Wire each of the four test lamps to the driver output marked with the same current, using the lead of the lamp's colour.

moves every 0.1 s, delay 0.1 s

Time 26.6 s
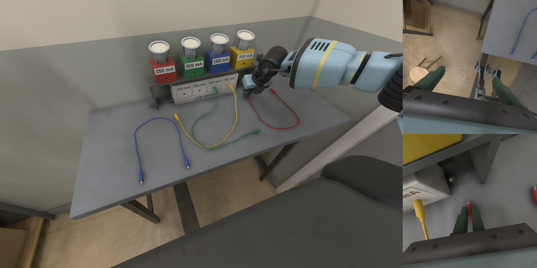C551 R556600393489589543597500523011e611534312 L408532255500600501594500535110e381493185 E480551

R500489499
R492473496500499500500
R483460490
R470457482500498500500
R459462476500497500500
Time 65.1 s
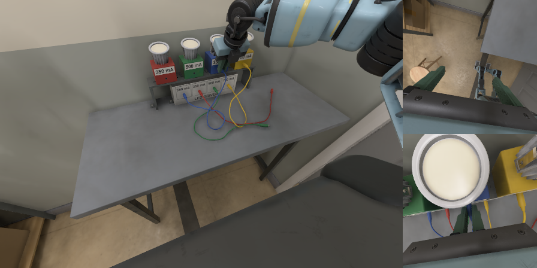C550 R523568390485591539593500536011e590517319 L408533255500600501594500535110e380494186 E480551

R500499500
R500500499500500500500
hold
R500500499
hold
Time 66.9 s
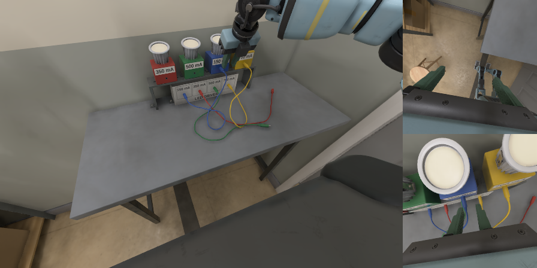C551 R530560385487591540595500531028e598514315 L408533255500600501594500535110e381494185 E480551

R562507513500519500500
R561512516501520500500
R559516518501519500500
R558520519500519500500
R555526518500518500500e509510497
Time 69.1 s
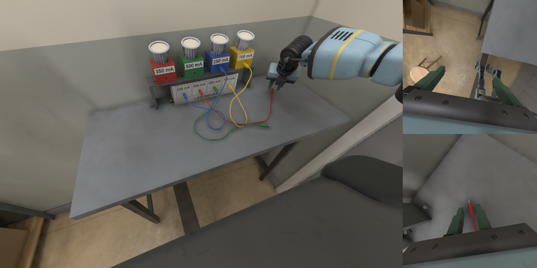C551 R590596401514590542594500467028e615530310 L408532255500600501594500535110e381493185 E480551

R500506500
hold
R500501500
hold
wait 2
R500501500500500500472
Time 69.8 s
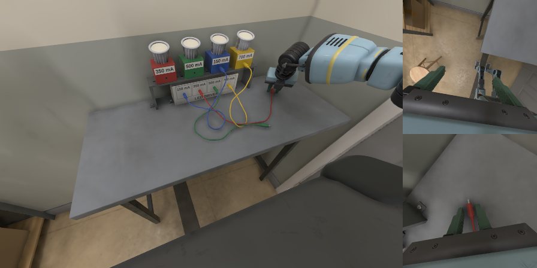C551 R590600401514590542595500468028e614532310 L408532255500600501594500535110e381493185 E480551

hold
hold
hold
hold
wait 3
R501496500499500499500
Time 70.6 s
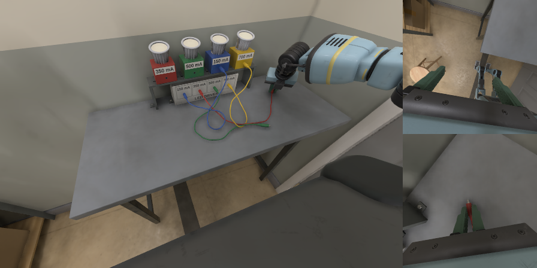C551 R589600401514590542595501468011e614532310 L408532255500600501594500535110e381493185 E480551

R501488500e500492499
R499471500e501486497
R497455499e502482496
R491445496500499500500
R484442493500497500500
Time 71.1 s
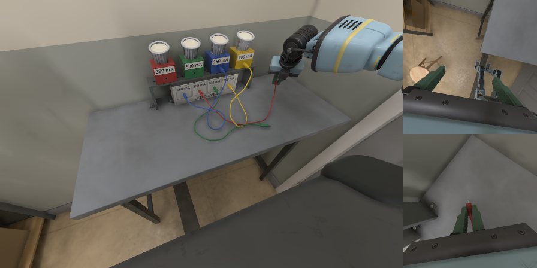C551 R589585401514590541595500468011e615527309 L408533255500600501594500535110e381494185 E480551

R473448489500495500500
R463453485500494500500
R455462481500492500500
R450471479500491500500e489482501
R446479478500491500500e485482503
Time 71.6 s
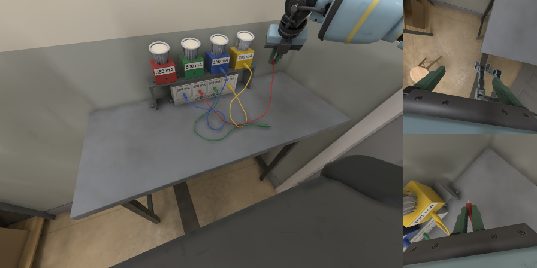C551 R570560393509590543598500480011e613517308 L408533255500600501594500535110e381494185 E480551

R443485477500491500500
R443490476500490500500
R442494476499489500500
R442497476499490500500
R442499477500490500500e473490508
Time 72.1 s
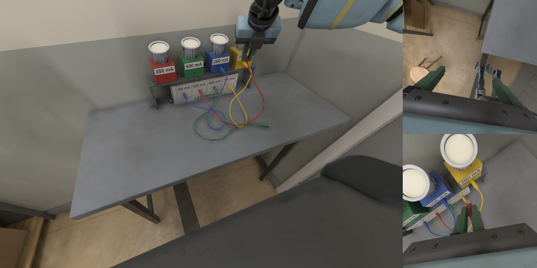C551 R539553379502590544600499498011e603509311 L408532255500600501594500535110e381493185 E480551

R441501477500490501500e470489507
R441501477500490501500
R441503478500489500500
R441504479500489500500
R441507481500490500500
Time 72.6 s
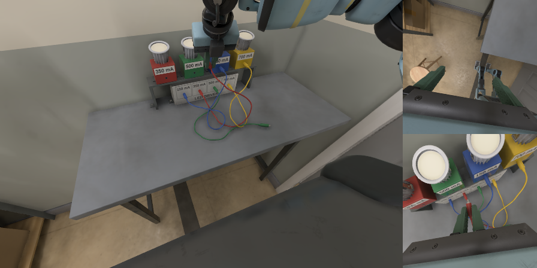C551 R507554366493590543598499518011e586505315 L408532255500600501594500535110e381493185 E480551

R441510483500490501500e455500505
R444516489501491501500
R450520496501492500500
R465523505500495500500
R481522511
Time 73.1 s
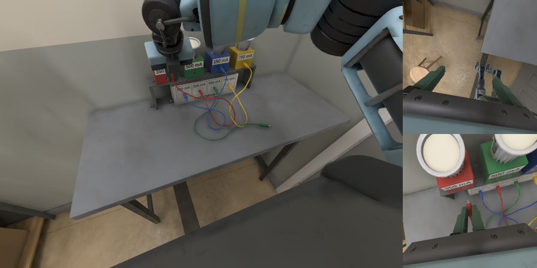C551 R477562360486590542594499534011e562507318 L408533255500600501594500535110e381493185 E480551

R493516510
R498508506
R500502502500499500500
hold
R501500500500500500500
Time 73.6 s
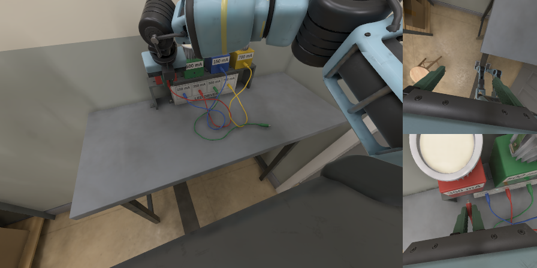C551 R474568364485590542594500535011e556512319 L408533255500600501594500535110e381493185 E480551

hold
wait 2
R499499502
R498499505
R498500506
R498500506499499500500
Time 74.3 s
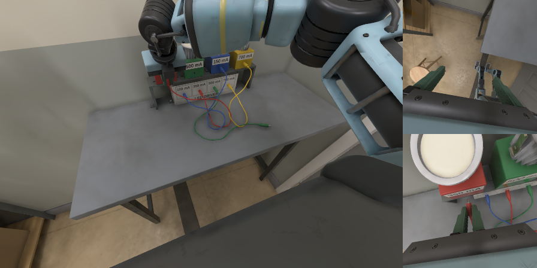C551 R474568365485590542594499535011e556512319 L408533255500600501594500535110e381493185 E480551

R498500506
R498500507500500500500
R498500507501500500500
R498500507
R499499509502501501500
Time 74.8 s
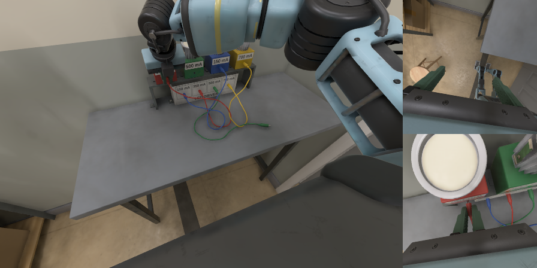C551 R473568368485590541593500536011e554514319 L408533255500600501594500535110e381494185 E480551

R499499510
R499499512
R499500512
R499500511503501501500
hold
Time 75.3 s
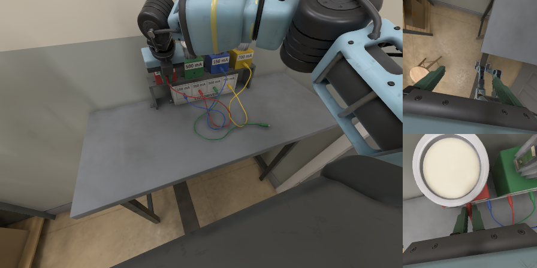C550 R472568370485590540593500536011e552515320 L408533255500600501594500535110e380494186 E480551

hold
R500500507502501500500
R500500503501501500500
R500500500
R500500498500500500500
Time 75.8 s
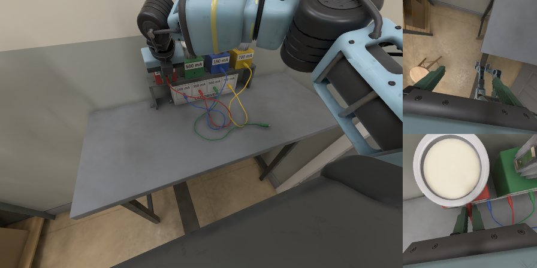C551 R472568370485590541594500535011e552515319 L408533255500600501594500535110e381493185 E480551

hold
hold
R500500498500500500517
hold
hold
hold
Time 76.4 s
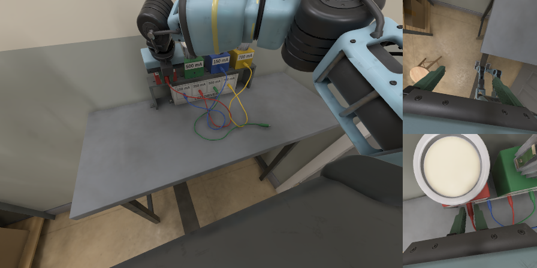C551 R472568369485590541594499535026e553514319 L408533255500600501594500535110e381493185 E480551

hold
hold
R501495498
R504490493499501501500
R512480484499504501500
R522474477500510500500e520475494
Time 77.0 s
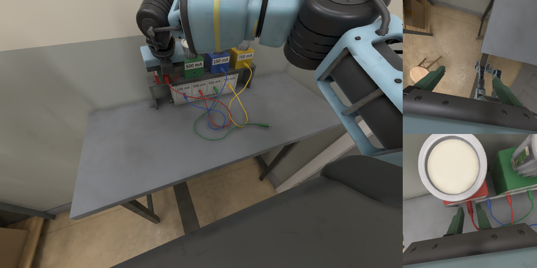C551 R473566368485590541594500535028e554513319 L408533255500600501594500535110e381493185 E480551

R535481477500519500500
R544495480500527500500
R548507485500531500500
R549514488500533500500
R548517490499533500500
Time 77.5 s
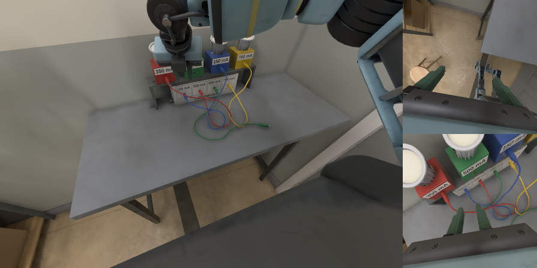C551 R492559357501590544600500497028e567503317 L408533255500600501594500535110e381494185 E480551

R547518491499532500500
R548519491500532500500e519501499
R547518491500533500500e519502499
R547517491500533500500e521504499
R547518491500532500500
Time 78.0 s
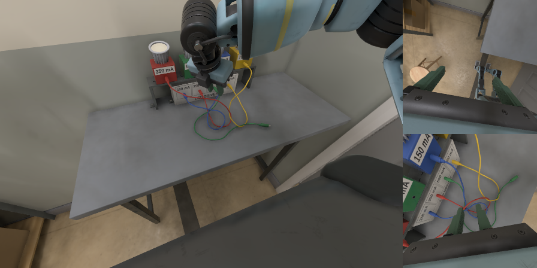C551 R519569352526590535580501439028e578504316 L408533255500600501594500535110e381494185 E480551

R547518491500532500500
R547518491499532500500
R547519491500532500500
R547520491500532500500e528511495
R544520492500530500500e529511493
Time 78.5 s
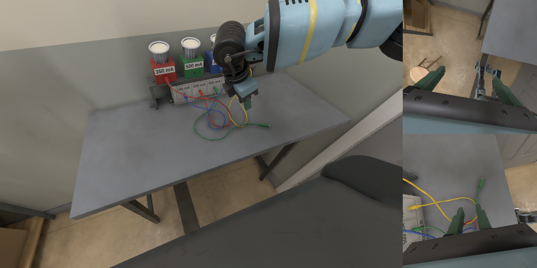C551 R545579347542590513530500405028e593510315 L408533255500600501594500535110e381494185 E480551

R541521493500528500500e527513493
R532523494500522500500e521514495
R521521496500514500500e514512497
R510514498500507500500e505505499
R503508500e501502500
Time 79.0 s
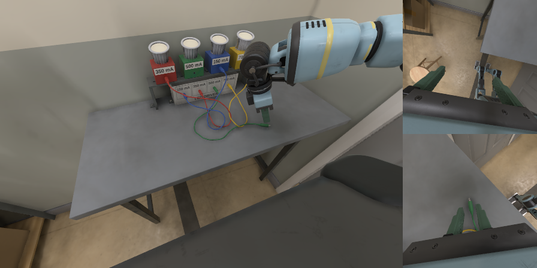C551 R564590343543590494485500401028e605516313 L408533255500600501594500535110e381494185 E480551

hold
R499501500
hold
hold
hold
R500505500
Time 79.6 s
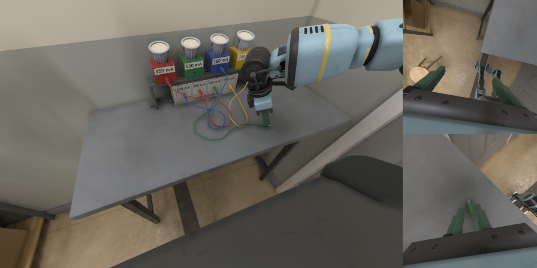C551 R565592343543590493483500401028e605517313 L408532255500600501594500535110e381493185 E480551

R501511500
R502516500
R501516501500499500500
R501511501
R500506500
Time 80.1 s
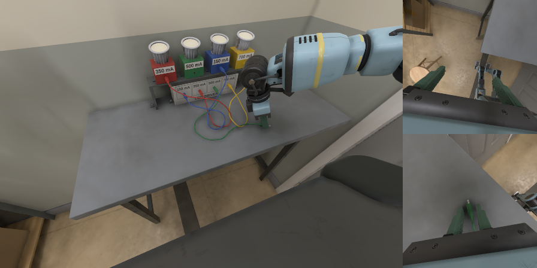C551 R565598343543590493484500401028e605520314 L408532255500600501594500535110e381493185 E480551

hold
R500501500
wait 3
R500501500500500500472
hold
R500501501500500500500
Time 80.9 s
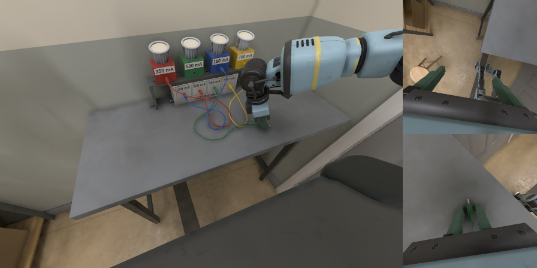C551 R565600343543590493484500401021e604520314 L408532255500600501594500535110e381493185 E480551

hold
hold
hold
R501496500
R500488500
R498471500500498500500
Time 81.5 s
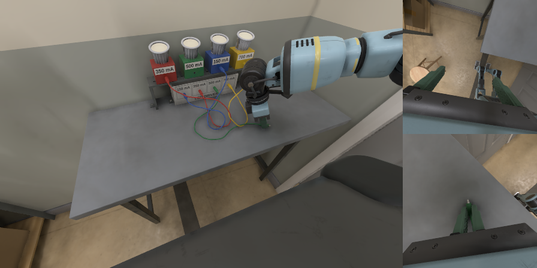C551 R565599343543590493484500401011e605520314 L408532255500600501594500535110e381493185 E480551

R495455501500495500500
R486449504500487500500e495476495
R477451506499477499500e486474498
R470459508500471499500e483478500
R467468510500468500500e483484501
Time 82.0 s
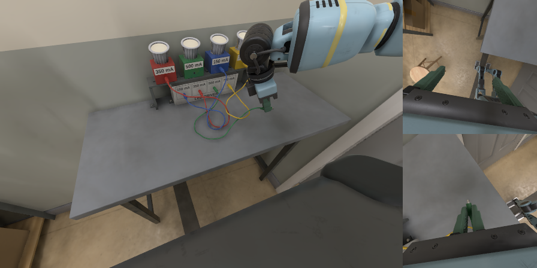C551 R559577345544590502504500400011e603510312 L408533255500600501594500535110e381493185 E480551

R466475511500466499500e483486501
R465480511500465499500e485489501
R464484511500465500500e488492501
R465487512500465500500e490494501
R465489512500465500500e492496501
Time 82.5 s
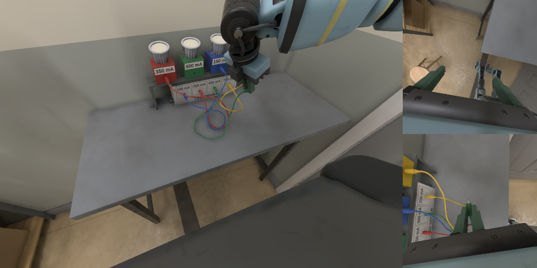C551 R540564351534590528564500423011e594503312 L408533255500600501594500535110e381493185 E480551

R465490512500465500500
R464492512500464500500
R464494514500464500500
R463497516500465500500
R463500518500466500500e490505505
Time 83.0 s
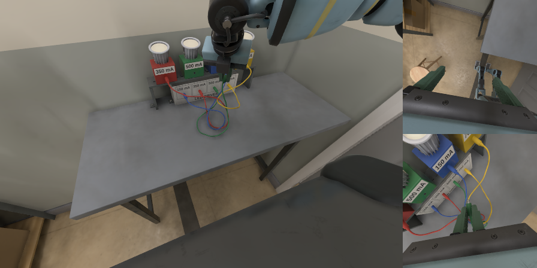C551 R520559358509590543598500480011e590503314 L408533255500600501594500535110e381493185 E480551

R464507521500468500500
R467513524500472500500
R476520523501481500500
R487522519501491500500
R495516512
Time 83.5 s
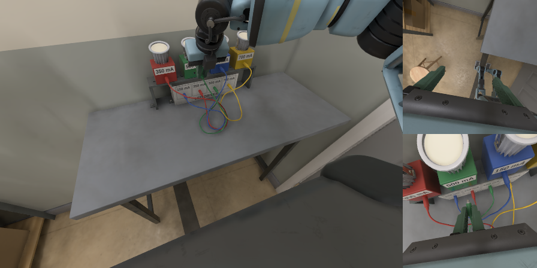C551 R502564369486590542595500533011e582509318 L408533255500600501594500535110e381493185 E480551

R498507505
R499502501
R500501500
hold
hold
hold
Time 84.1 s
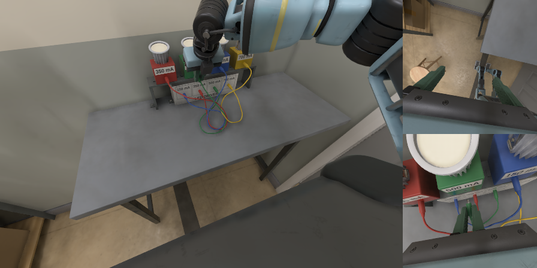C551 R501568372485589542594500535011e580512319 L408533255500600501594500535110e381493185 E480551

R499499503
R498499505499500500500
R497499505498499500500
R497499505
R498499506
R498500506500500499500
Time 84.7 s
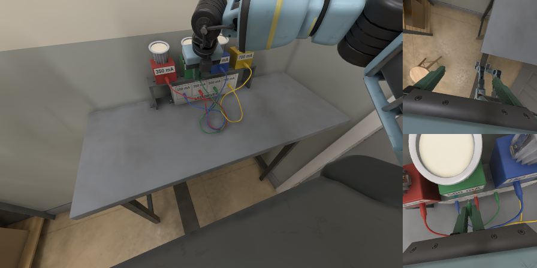C551 R500568374484590540594501535011e578513320 L408533255500600501594500535110e381493185 E480551

R497501506
R497501506
R498500507501500501500
R499499507
R499499508502500501500
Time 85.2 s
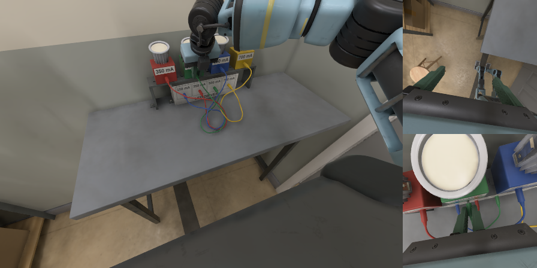C551 R498568378485590540593500535011e576514320 L408533255500600501594500535110e381493185 E480551

R498499509
R498499511
R498499511
R498499510
hold
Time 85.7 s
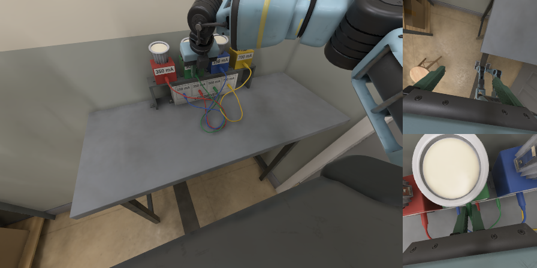C550 R497568380484590540593500536011e574515321 L408533255500600501594500535110e380494186 E480551

hold
hold
R499500506
R500500503501500500500
R500500501
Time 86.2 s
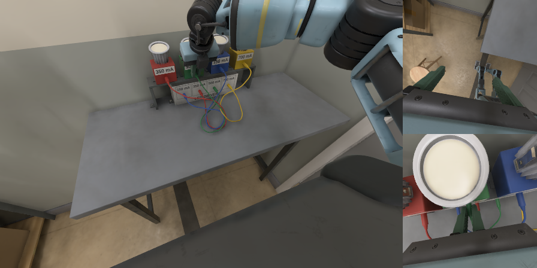C550 R497568380485590540593500536011e574514321 L408533255500600501594500535110e381494186 E480551

R500500499500500500500
hold
R500500499499500500500
hold
hold
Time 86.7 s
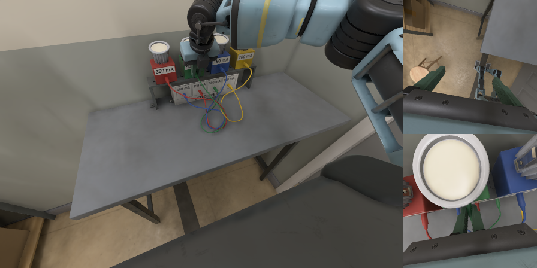C551 R498568379485591539593500536011e574514320 L408533255500600501594500535110e381493185 E480551

R501500499500500500517
hold
hold
hold
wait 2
R500496497
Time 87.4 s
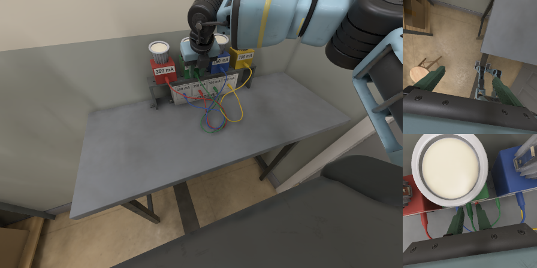C551 R498568379485591539593500536028e574514320 L408533255500600501594500535110e381493185 E480551

R502491494
R505479486
R508469477e515479491
R511463470
R513462465
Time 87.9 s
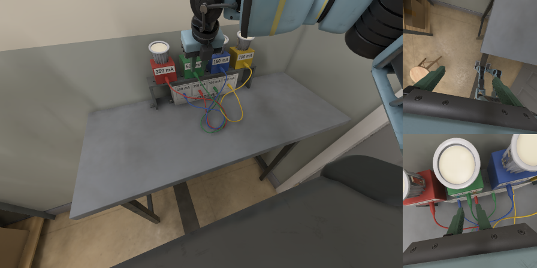C551 R501557371485591540593500536028e578509318 L408533255500600501594500535110e381493185 E480551

R513464463
R513468464
R510474470
R508482478e510498496
R505490486e506503500
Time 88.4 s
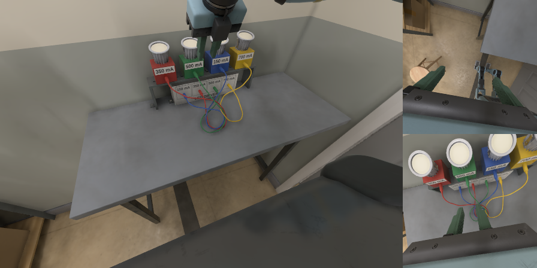C551 R507540354485590540593500536028e589499312 L408533255500600501594500535110e381494185 E480551

R503496494
R501498498
hold
hold
hold
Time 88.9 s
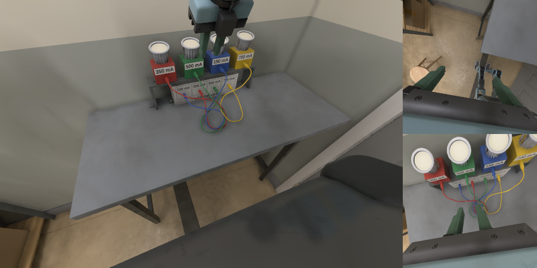C551 R508538351485591539593500536028e591500312 L408533255500600501594500535110e381494185 E480551

hold
hold
hold
hold
hold
